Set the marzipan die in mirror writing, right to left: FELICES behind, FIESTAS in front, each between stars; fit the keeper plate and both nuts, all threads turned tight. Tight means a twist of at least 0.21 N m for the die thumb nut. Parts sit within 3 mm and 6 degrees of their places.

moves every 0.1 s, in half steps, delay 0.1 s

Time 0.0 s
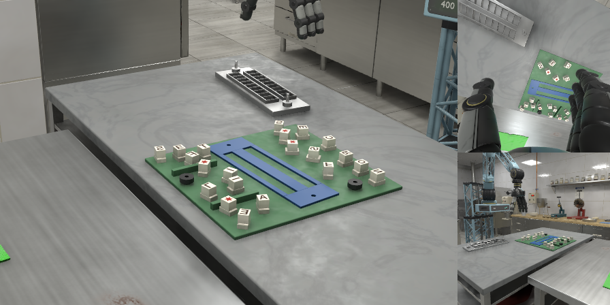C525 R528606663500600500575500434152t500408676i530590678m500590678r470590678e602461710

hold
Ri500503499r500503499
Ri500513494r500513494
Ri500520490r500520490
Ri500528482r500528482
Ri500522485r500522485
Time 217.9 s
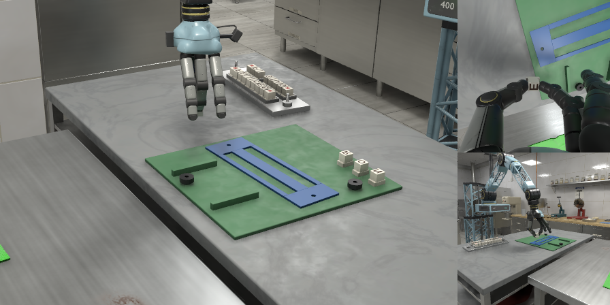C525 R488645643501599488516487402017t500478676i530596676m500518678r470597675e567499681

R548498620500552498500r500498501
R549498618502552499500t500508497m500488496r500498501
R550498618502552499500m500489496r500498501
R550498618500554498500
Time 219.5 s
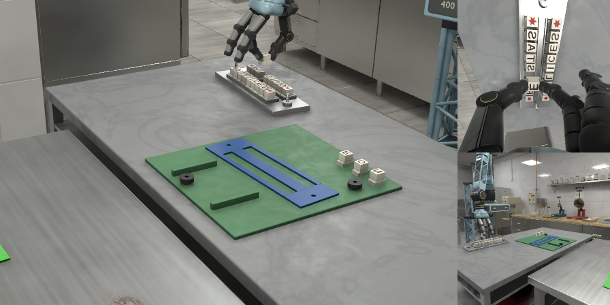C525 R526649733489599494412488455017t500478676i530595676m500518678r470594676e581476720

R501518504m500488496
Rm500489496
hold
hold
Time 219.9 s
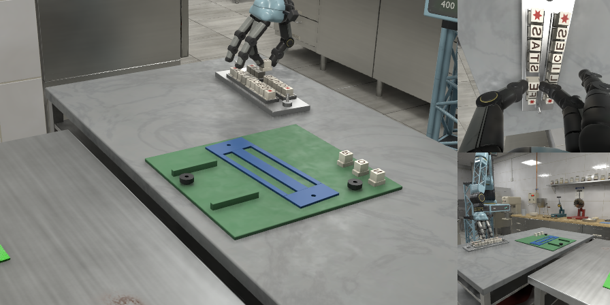C525 R526651734490599495412488455017t500478676i530595676m500519678r470594676e579478721

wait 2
R497508497
R495516495500502498500
R495518495
R499518498
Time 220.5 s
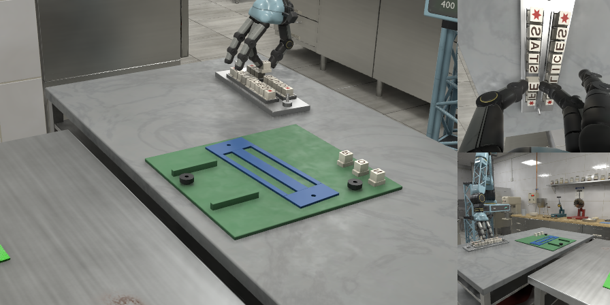C525 R526654733490599495411489455017t500478676i530595676m500519678r470594676e577480720

R502518500
R500518502
R500516500
R500514498
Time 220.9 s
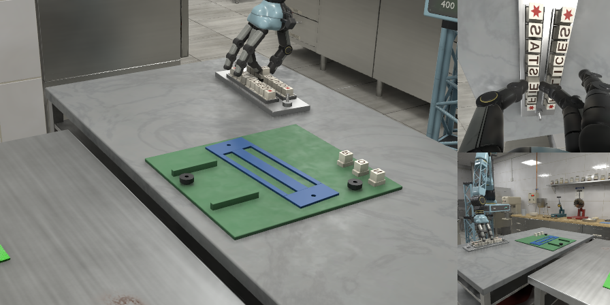C525 R525658733490599495411489455017t500478676i530595676m500519678r470594676e574482722

R502512500
R500510500
R498510500t500510497m500487496
R500506500t500511496m500486495
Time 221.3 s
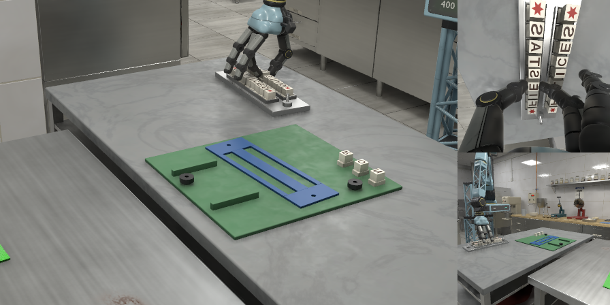C525 R526660733490599495411489455017t500478676i530595676m500518677r470594676e573484723

R500502500
Rt500510497
Rt500509497m500487495
hold
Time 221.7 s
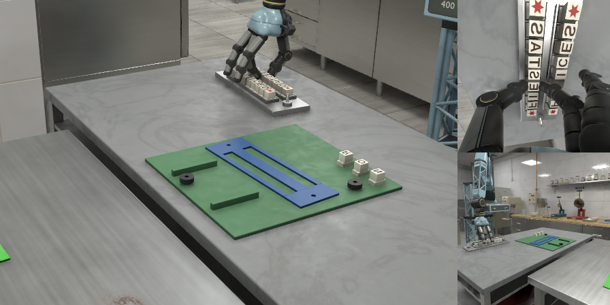C525 R526661733490599495411489455017t500478676i530595676m500518678r470594676e573484723

Rt500507498m500491497
Rt500502499m500497499
R500500500498500500500t500499500m500501500
hold
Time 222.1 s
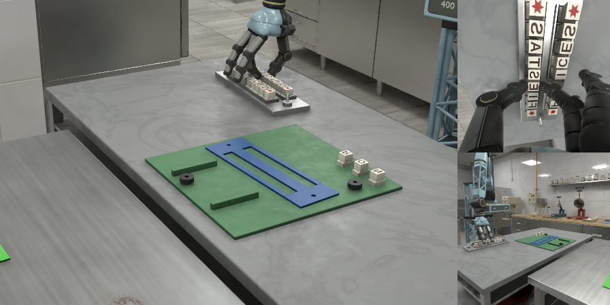C525 R526661733490599495411489455018t500478676i530595676m500519678r470594676e573484724

Rt500499500m500501500
Rt500499500
Rt500497500m500503500
Rt500495500m500504500
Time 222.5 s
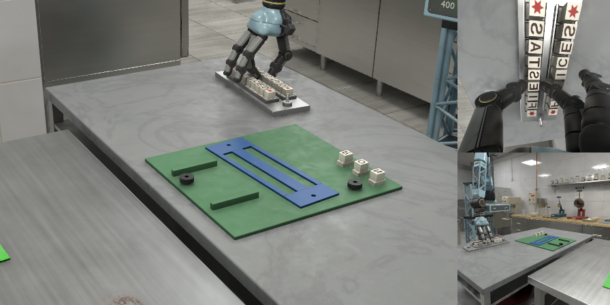C525 R526661733491599494411489455021t500476676i530595676m500521678r470594676e573484724

hold
Rt500498500i500510495r500510495
Ri500519489m500502500r500517491
Ri500519489m500501500r500517491
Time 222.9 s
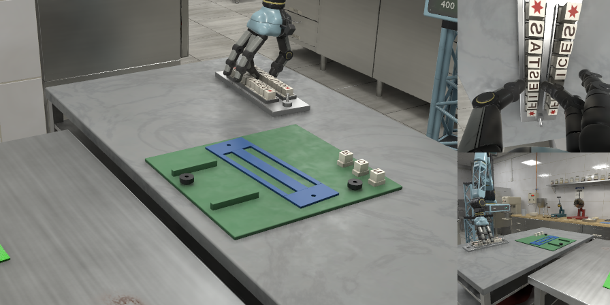C525 R526661733491599494411489455029t500472676i530599674m500524678r470599674e573484724

Rr500513492
Ri500506496r500507495
R500498500
R500494500r500502498
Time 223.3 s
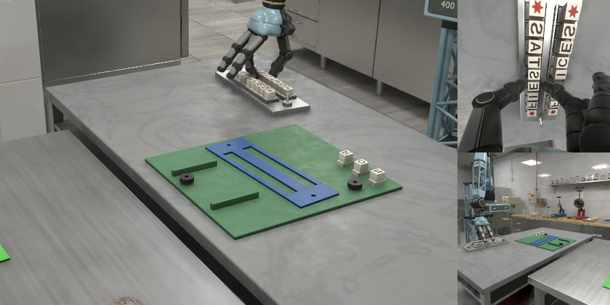C525 R526661733491599494411489455029t500472676i530615665m500525678r470614665e573484724

R500490500i500504497r500504497
R502482500i500506495m500501500r500507495
R501468494i500507495r500507494
R501444471i500505495r500505496
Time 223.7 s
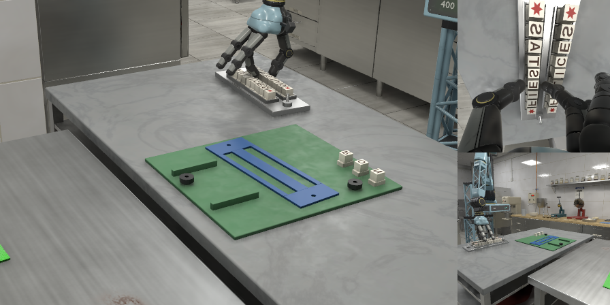C525 R526658733490599494411489455030t500472676i530620661m500525678r470621661e576481722

R501430440502498499500i500504497r500502498
R501450407503496497500r500505496
R501482383503496497500r500503497
R498500378503496497500e514506396
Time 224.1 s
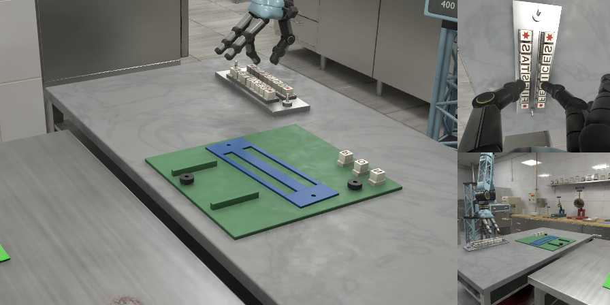C525 R526646718492600495412490454030t500472676i530625657m500526678r470623658e583475705

R498500378503496497500e514510398
R501498374501496496500e516510403
R501500374501496496500
R501502374503494497500
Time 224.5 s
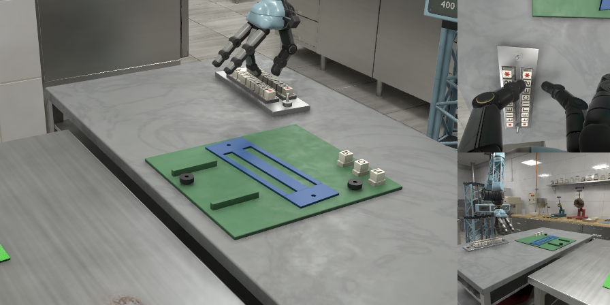C525 R525646691494600496413493451030t500472676i530625657m500526678r470624657e587477684

R501500374503494497500
R501500372
R500500376500496498500
R501500374503494497500
